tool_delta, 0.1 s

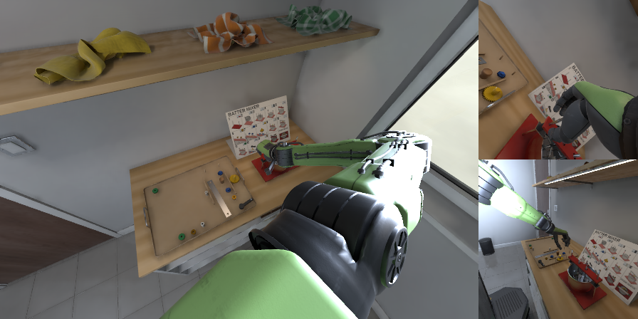R 125 610 488, 17 94 31, -58 -16 80, 34, tips 15 22 125, 24 71 126, 6 71 125, -10 40 66. Base. Head -41 53. Camera 825, 0 80 61, 100 0 0

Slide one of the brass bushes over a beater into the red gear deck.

R554489490496509500501t500500500i500500500m501501501r500500501 B500500500 E500500
